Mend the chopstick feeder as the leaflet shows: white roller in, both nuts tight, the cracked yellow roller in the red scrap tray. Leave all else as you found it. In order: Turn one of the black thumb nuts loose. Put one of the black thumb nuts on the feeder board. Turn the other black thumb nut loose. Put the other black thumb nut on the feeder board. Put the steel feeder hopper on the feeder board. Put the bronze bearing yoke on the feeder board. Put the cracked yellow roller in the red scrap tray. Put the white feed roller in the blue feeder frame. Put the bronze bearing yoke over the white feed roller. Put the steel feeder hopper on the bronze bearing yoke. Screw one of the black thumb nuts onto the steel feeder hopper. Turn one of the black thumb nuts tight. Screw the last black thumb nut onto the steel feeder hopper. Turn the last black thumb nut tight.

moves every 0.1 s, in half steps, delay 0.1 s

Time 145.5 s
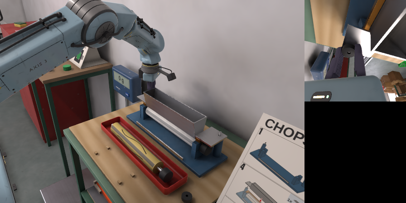C529 R499609453500600499457499410025e465525386

R490500510500604500500
R491500511500604500500
R493500512500606500500
R497500514500610500500
R499500513500612500500
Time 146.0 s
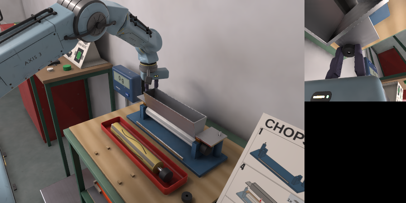C529 R497609455500600499401500486025e459524391

R501500514500614500500
R504500514500614500500
R508500511500614500500
R509500509500614500500
R509500508500614500500
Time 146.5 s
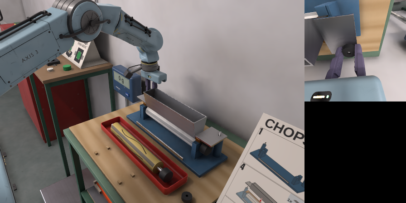C529 R498609458500600499439501579025e454526397

R511500504500614500500
R512500502500614500500
R512502500500614500500
R511502497500614500500
R510502494500612500500
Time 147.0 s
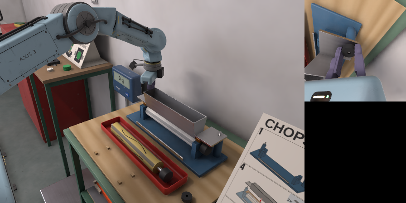C529 R501609459500600499541501591025e451530401

R509502491500614500500
R506502490500614500500
R504502489500614500500
R500502488500614500500
R498502487500612500500
